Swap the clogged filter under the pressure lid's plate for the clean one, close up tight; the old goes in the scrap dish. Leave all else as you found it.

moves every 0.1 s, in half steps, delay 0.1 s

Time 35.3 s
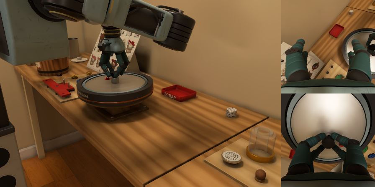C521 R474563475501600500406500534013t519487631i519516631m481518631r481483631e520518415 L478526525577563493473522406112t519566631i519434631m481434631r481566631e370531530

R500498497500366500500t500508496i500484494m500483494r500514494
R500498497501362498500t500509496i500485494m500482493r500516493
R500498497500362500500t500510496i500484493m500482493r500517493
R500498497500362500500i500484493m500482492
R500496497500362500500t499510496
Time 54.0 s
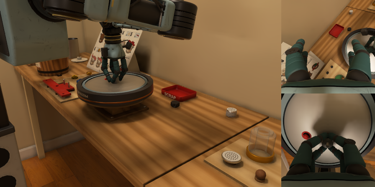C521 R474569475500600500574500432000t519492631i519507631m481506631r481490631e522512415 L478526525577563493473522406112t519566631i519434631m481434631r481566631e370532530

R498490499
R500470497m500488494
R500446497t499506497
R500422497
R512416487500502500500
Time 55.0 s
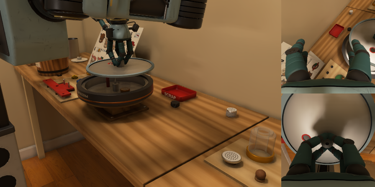C521 R483551468500600501569501427000t519494629i519503630m481504631r481492631e528504406 L477526525577563493473521406112t519566631i519434631m481434631r481566631e370532530

R613498407498526499500
R613500407498526499500
R612500409498528499500
R612500409498528499500
R612502409498528499500
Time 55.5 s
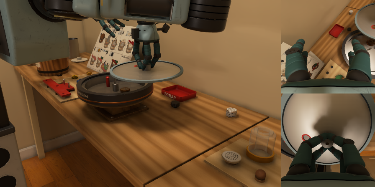C521 R506550450499600501554501416000t519494629i519503630m481504631r481492631e531503378 L478526525577563493473522406112t519566631i519434631m481434631r481566631e370532530

R612506409498526499500
R605526416498524499500
R592556426498522499500
R569590444498516499500
R541616465500510497500e489514482
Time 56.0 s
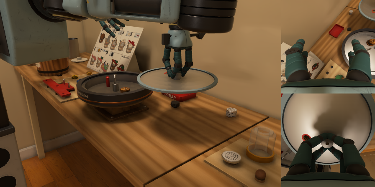C521 R529554433499600501538501407000t519494629i519503630m481504631r481492631e525501356 L478526525577563493473522406112t519566631i519434631m481434631r481566631e370532530

R517632483
R504638495
R497630498
R496612499
R496586499
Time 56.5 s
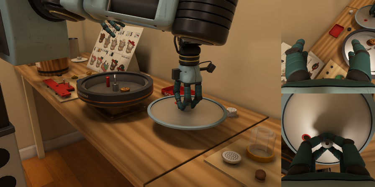C521 R534581429500600500533500406000t519494629i519503630m481504631r481492631e524506355 L478526525577563493473522406112t519566631i519434631m481434631r481566631e370531530

R496564499
R494540501
hold
R496506499500500500500
hold
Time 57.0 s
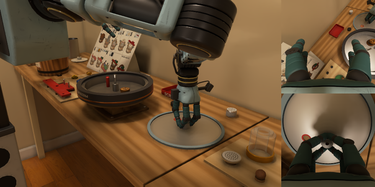C521 R534594428500600500533500406000t519494629i519503630m481504631r481492630e524510358 L478526525577563493473522406112t519566631i519434631m481434631r481566631e370531530

hold
hold
R498504499t499502499i500493496m500492496r500509496 L498514486500506503500
R498500499t499490502i500508500m500507500r500495500 L497530473500512507500
R500484500501502498500t499477502i500525501m500524501r500480501 L494554451496524512500
R502460501502504497500t499477502i500530501m500529501r500475501 L494570434495532516500
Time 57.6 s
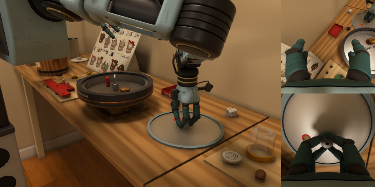C521 R534594428500600500533500406001t519489630i519507630m481507630r481490630e524510358 L477529522575565490469521407112t519566631i519434631m481434631r481566631e370532529

R508434506508512489500t500479500i500525500m500525500r500477500 L489580420493538517500
R514418508514522481500t500490499i500513499m500513499r500488499 L484582414494540515500
R520412513519528474500t500496500i500505500r500496500 L479580410492542514500
R524414518523532472500i500501500m500501500 L477574406492544511500
R522418524525534476500 L481570404491544508500
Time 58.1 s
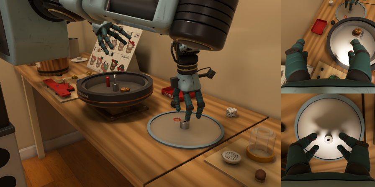C521 R536582430509599506524504403053t518465631i519534631m481534631r481466631e523506353 L475544507564571470446513417112t519566631i519434631m481434631r481566631e370535527

R516422532527536480500 L484564404490544503500e513534475
R503428540529536484500 L480554406486542505500
R487438548528536489500 L476546408484538508500
R468450553531536495500 L490552416487528508500
R453462560530536503500e514504528 L511562424491516506500
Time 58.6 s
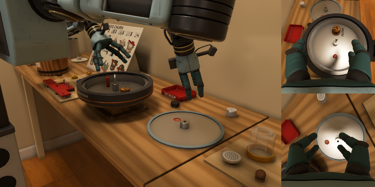C521 R540566437527594520500521402053t518466632i519534631m481534631r481466631e522503350 L471557487548570447423504436112t519566631i519434631m481434631r481566631e372541523

R440476560530538510500e517508537 L524562438
R432488559525538516500 L523550455
R422494555522538521500 L515530473
R416498550518536526500
R411498543513536529500
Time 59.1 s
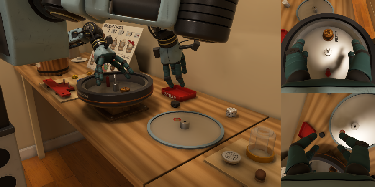C521 R528561449528591531473538412053t518466632i519534631m481534631r481466631e525505358 L475568475542569441419500442112t519566631i519434631m481434631r481566631e378547518

R408498537507536530500
R403498530502536531500
R401498524496536532500
R400498518492536531500
R399498515487536530500e505524584
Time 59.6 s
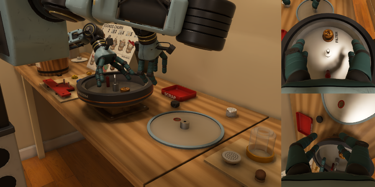C521 R509561457517594529443533425053t518466632i519534631m481534631r481466631e528510370 L475568475542569441419500442112t519566631i519434631m481434631r481566631e378547517

R398500514484536525500e502522596
R401500514481536523500
R418506514483530517500
R439512512486522512500
R465512507491512506500
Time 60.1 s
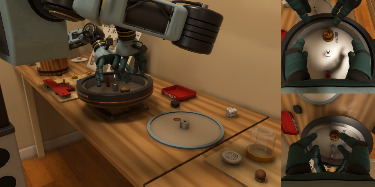C521 R487561461505599515420513441053t518466632i519534631m481534631r481466631e528516391 L475568475542569441419500442112t519566631i519434631m481434631r481566631e378547517

hold
R496502499499502502500
R498500499
R498500499
hold
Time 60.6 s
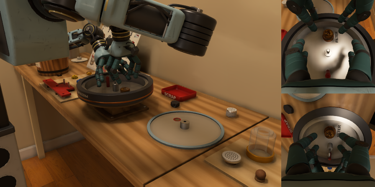C521 R484563461503599512418509444053t518466632i519534631m481534631r481466631e527517394 L475568475542569441419500442112t519566631i519434631m481434631r481566631e378547517

hold
hold
hold
L497498498
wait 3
R498506499498500499500t500505500i500495500m500495500r500505500 L498518499
R498514499494500501500 L500536500502502501500
R497524500492500501500t500505500i500495500m500495500r500505500 L500544500
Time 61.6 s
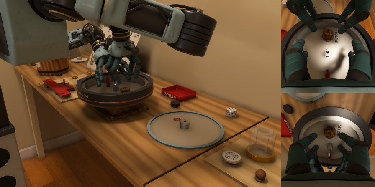C521 R484563461503599512418509444051t518467632i519534631m481533631r481467632e527517394 L475569475542569441419500442112t519566631i519434631m481434631r481566631e378547517

R497532500488500503500t500506500i500495500m500495500r500506500 L500538500
R499538502488500503500t500506500i500495500m500495500r500506500 L498530499
R500538500488500503500t500506500i500495500m500495500r500506500 L497524498
R498532499490500503500t500506500i500495500m500495500r500506500
R498526499493500502500t500506500i500495500m500495500r500506500
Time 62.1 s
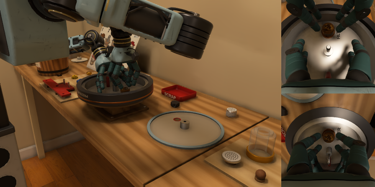C521 R484570461501600503418503443033t518477632i519526631m481525631r481476632e526520397 L475576475541570441418500442112t519566631i519434631m481433631r481566631e377548516

R500520500t500506500i500495500m500495500r500506500
R499516502497500500500t500506500i500495500m500495500r500506500
R500514500t500506500i500495500m500495500r500506500
R498512499t500506500i500495500m500495500r500506500 Lm500502501
R498508499t500501499i500495500m500495500r500500499 L498512499
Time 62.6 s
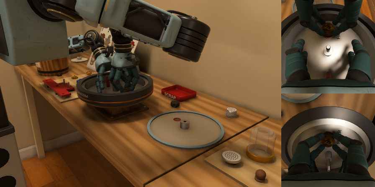C521 R484574461500600500418500443018t518485632i519519631m481519631r481483632e525522397 L475576475541570441418500442112t519566631i519434631m481433631r481566631e377548516

Rt500499499i500495500m500500499
Ri500495500
Rt500512496i500487495m500484494r500518494
Rt500523490i500473485m500470485r500532484
Rt500529483i500463473m500460474r500541473 Lm500503501
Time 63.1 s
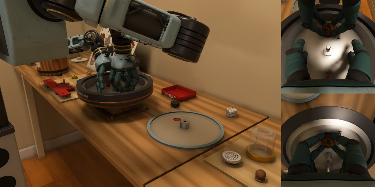C521 R484575461500600500418500443011t519486631i519514631m481516630r481484631e525522397 L475576475541570442418500442112t519566631i519434631m481433631r481566631e377548516

Rt499525485i500465475 L498514499
R498496499m500462475 L498516499
R500490500t498517490i500468478 L498520499
R500486500 L498524499r500499501
R500480500 L497526498
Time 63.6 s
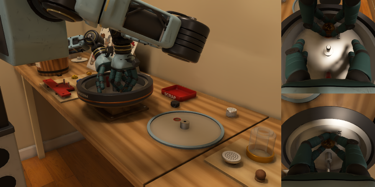C521 R484575461500600500418500443000t521497627i519509629m481514630r481486631e525522397 L475576475542570442418500442112t519566631i519434631m481434631r481567631e377548516

R498478499 L497528498
R498476499 Lr500498501
R500474500 L497522498
R502478501 L497520498r500498501
Lm500503502
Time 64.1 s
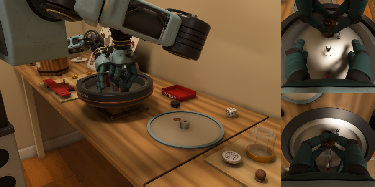C521 R484570461500600500418500443000t521497627i519509629m481514630r481486631e526520398 L475576475541570441418500442112t519566631i519434631m481433631r481567631e377548516

hold
Lr500498501
R500498500
Lm500504501
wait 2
R499500502
R500500503 Lr500497501
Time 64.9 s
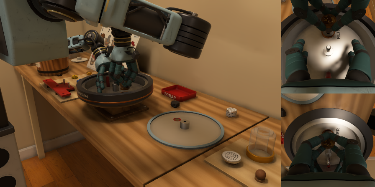C521 R484568461500600500418500443000t521497627i519509629m481514630r481486631e526520398 L475576475541570441418500442112t519566631i519434631m481433631r481567631e377548516

Lm500504502
R500500503
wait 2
Lm500505502
R500498500 L498516499
R500482500504504498500 L496500502
R502464501511508496500 L494476505r500497501e496498502
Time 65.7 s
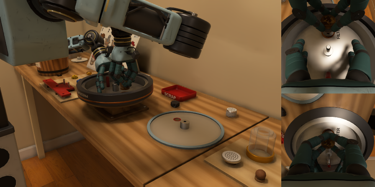C521 R484568462500600500418500443000t521497627i519509629m481514630r481486631e526520398 L475576475541570442418500442112t519566631i519434631m481433631r481566631e377548516

R511448506520514493500 L488438513e498488513
R520442513530518490500 L483404523m500503501r500499500e499478524
R536450522537524487500 L474398548m500498499r500501499e491464536
R547464530540526487500 L465414574502500501500r500502499e479458539
R557482537538530489500 L454442600m500497499e458454536
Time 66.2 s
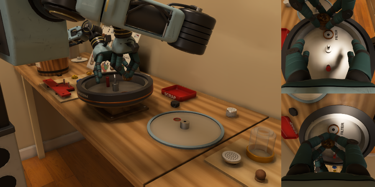C521 R489558465507598517412515455000t521497627i519509629m481514630r481486631e528516393 L472562480541570442419500442112t519566631i519434631m481437632r481565631e375543521

R562494544537532490500 L444462613503502502500m500498499
R567500547535534493500 L434472616503502502500
R569500548534536495500 L428474614
R575500550530540500500 L420474608503500502500
R578500553526544502500 L416472604505500504500
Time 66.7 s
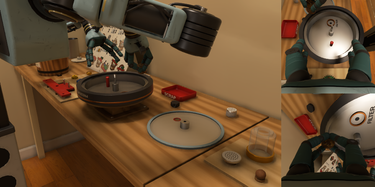C521 R501557474518591537406527479000t521497627i519509629m481514630r481486631e528517388 L461554501540572443418500442112t519566631i519434631m481434631r481566631e365535526

R581500555521546508500 L412472596505500504500
R583502556516546512500e498504523 L413472587505500504500e436438500
R584500557513546517500 L423476570e448448496
R584500557510546517500 L440480550503502502500
R583504559509546519500 L463488527
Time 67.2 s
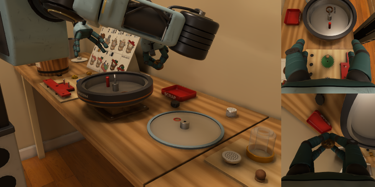C521 R518557486526587542403522513000t521497627i519509629m481514630r481486631e528518390 L444549521539574445419500442112t519566631i519434631m481434631r481566631e351522527

R583510559509544522500 L482494511
R582528558509544522500
R578548553512544521500
R562580541514544518500
R543600526517542515500
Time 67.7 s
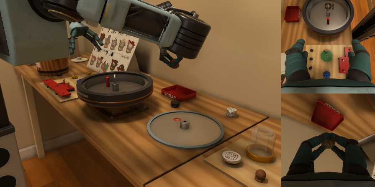C521 R536562499525589539412505547000t521497627i519509629m481514630r481486631e524521402 L440548525538574445418500443112t519566631i519434631m481434631r481566631e348519527

R522600514516534509500 L498498496
R508582503514524505500
R501552498509514504500
hold
hold
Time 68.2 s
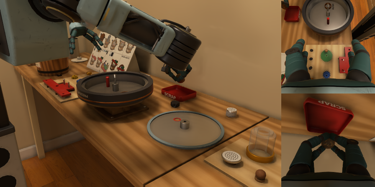C521 R541578502528587541423495563000t521497627i519509629m481514630r481486631e521528403 L439547524538574445418500443112t519566631i519434631m481434631r481566631e348518527

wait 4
R498500496
hold
hold
hold
R498514493t498516490i500469479m500464476r500537475
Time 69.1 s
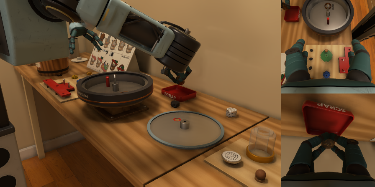C521 R541579502528587542423494564000t521497627i519509629m481514630r481486631e521528402 L439547524538574445418500443112t519566631i519434631m481434631r481566631e348519527

R496532489501500498500t498514491i500471481m500465478r500536477
R494546488t498513492i500473482m500467480r500534479
R494550491i500474483m500468481r500533480
R496546492t498512493i500474484m500469482
R496538495i500475484r500532481
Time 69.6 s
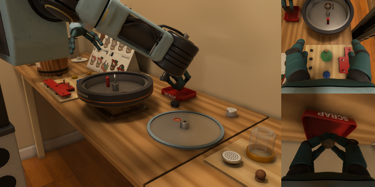C521 R540586501528586542423494564000t521497627i519509629m481514630r481486631e519531401 L439547524538574445418500443112t519566631i519434631m481434631r481566631e348519527

R498524496i500475485m500469483
Rt498511494i500476485m500470483r500532482
hold
R500498497
hold
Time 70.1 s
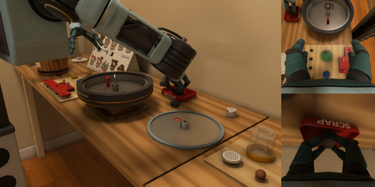C521 R540591500528586542423494564000t521497627i519509629m481514630r481486631e518533401 L439547524538574445418500443112t519566631i519434631m481434631r481566631e348518527

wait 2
Rt498511494i500477486m500471484r500531482
Rt498502498i500487493m500481491r500520490
Rt498484503i500508500m500502499r500498498
Rt498473504i500523502m500518501r500482500
Rt498472504i500526503m500521501r500481500
Rt498476501i500520502r500483500
Rt499491500i500509501m500508500r500492500
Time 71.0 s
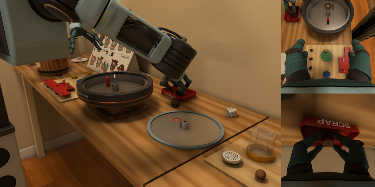C521 R540590500528586542423494564043t519470631i519529631m481530631r481470631e518533401 L439547524538574445418500443112t519566631i519434631m481434631r481566631e348519527

Rt500499500i500503500r500498500
R500496497e505492504
R500478497
R503458492498500499500
R516436475496500499500
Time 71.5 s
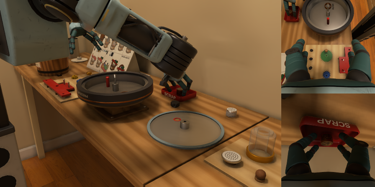C521 R540590500528586542423494564053t518465631i519534631m481534631r481465631e519532401 L439547524538574445418500443112t519566631i519434631m481434631r481566631e348519527

R536428452494502498500
R555444426495502496500
R569466407495502494500
R578488394494502491500
R581496391493504490500
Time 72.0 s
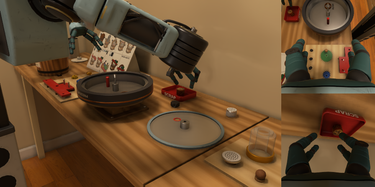C521 R547578490531587539424498564053t519466631i519534631m481534631r481465631e524527392 L439547525538574445418500443112t519566631i519434631m481434631r481566631e348519527

R581500391490504490500
R581498391487504490500e509470434
R580498392482504494500e507466443
R580498392480504500500
R580498395477504508500
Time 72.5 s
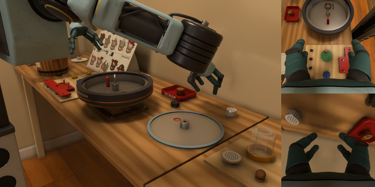C521 R566578466537588531425509566053t519466631i519534631m481534631r481465631e526520374 L439547524538574445418500443112t519566631i519434631m481434631r481566631e348518527

R575500401476504512500
R560506422480504513500
R540510445486502509500
R521510468
hold
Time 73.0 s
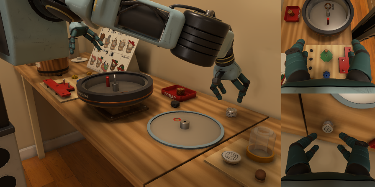C521 R578579449531593518426512566053t519466631i519534631m481534631r481465631e526517372 L440547524538574445418500443112t519566631i519434631m481434631r481566631e348518527

R502502494
hold
hold
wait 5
R497498500
hold
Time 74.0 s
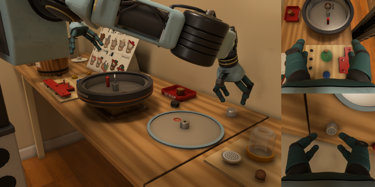C521 R580580448531594517426513566053t519466631i519534631m481534631r481465631e526517372 L440547524538574445418500443112t519566631i519434631m481434631r481566631e348518527

hold
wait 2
R498504499498500503500t500505500i500495500m500495500r500505500
R498508499496500509500
R500516500491500516500t500505500i500495500m500495500r500505500
R500522500489500522500t500505500i500495500m500495500r500505500
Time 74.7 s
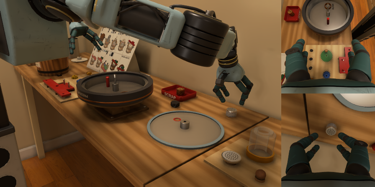C521 R579580448529594516426512566046t519469631i519532631m481531631r481468631e527517373 L440547524538574445418500443112t519566631i519434631m481434631r481566631e348518527

R500528503485500527500t500506500i500495500m500495500r500505500
R499530504484500528500t500506500i500495500m500495500r500505500
R499530504484500528500t500506500i500494500m500495500r500505500
R498530503485500527500t500506500i500494500m500495500r500505500
R499528502489500522500t500506500i500494500m500495500r500505500
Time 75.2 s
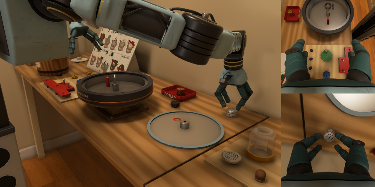C521 R579586448511599506424505565031t519477631i519525631m481525631r481475631e527519384 L440547524538575445418500443112t519566631i519434631m481434631r481566631e348518527

R497524500491500516500t500506500i500494500m500495500r500505500
R497522500t500506500i500494500m500495500r500505500
R498518499496500505500t500506500i500494500m500495500r500505500
R498512499t500504500i500494500m500495500r500505500
Rt500500499i500499500m500500499r500505500
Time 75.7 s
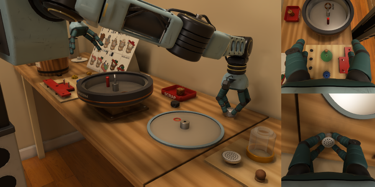C521 R579592449500600500424500565014t519486632i519516631m481518631r481482631e526520395 L440547524538574445418500443112t519566631i519434631m481434631r481566631e348518527

Rt500508496i500489495m500488495r500511496
Rt500516492i500478489m500477489r500522489
Rt500522489i500470482m500468483r500530483
Rt499520490i500471483m500470484
R498488496501500498500t499512495i500480491m500479491r500520491
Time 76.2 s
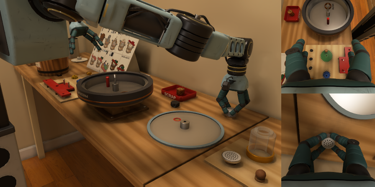C521 R579592449499600500424500565006t520491629i519512630m481515630r481486630e526520396 L440547524538574445418500443112t519566631i519434631m481434631r481566631e348518527

R498466496502498497500t498509496i500481490m500478490r500522489
R500434497506494489500t498506497i500484492m500480491r500522490
R497402498511486478500t498506497
R494382498515480469500t498507497i500482491m500479490r500524489
R488374496516476465500t498509496i500479489m500476488r500527487
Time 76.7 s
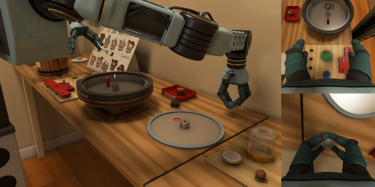C521 R579582449507600504421504561000t521496627i519509629m481514630r481484631e528516384 L440547524538574445418500443112t519566631i519434631m481434631r481566631e348518527

R477378498516474462500t498511494i500477486m500473485r500529484
R456386502516472462500t498511493i500475485m500472484r500531483
R428406507515468463500
R397432511512466467500
R373460513509464472500
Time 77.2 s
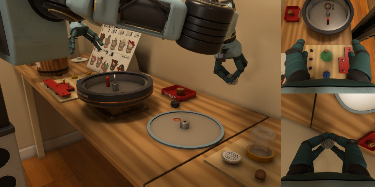C521 R574560449530594517414519548000t521497627i519509629m481513630r481484631e528511369 L440547524538574445418500443112t519566631i519434631m481434631r481566631e348518527

R359482515508462476500
R354496516505460484500
R353500518500458493500
R353500518494458501500
R354500519488458509500e509506529
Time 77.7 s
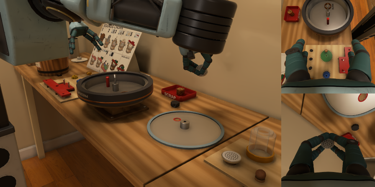C521 R547555453539587531409532526000t521497627i519509629m481513630r481484631e525509360 L439547524538574445418500443112t519566631i519434631m481434631r481566631e348518527

R357500519482460514500
R361500519479460519500
R367500519473462523500
R371498519469464525500
R374498519467468525500
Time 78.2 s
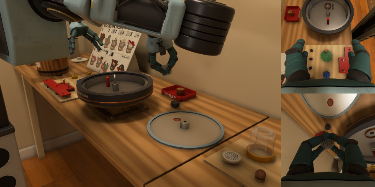C521 R517555457523593529403525496000t521497627i519509629m481513630r481484631e527512368 L439547524538574445418500443112t519566631i519434631m481434631r481566631e348518527

R376498520465470524500
R377502519463474523500
R381508519464476518500e492502626
R403518513471482513500t498509495i500479488m500476487r500527486e491494600
R440530508482488507500t498510495i500477487m500474486r500529485e493492560
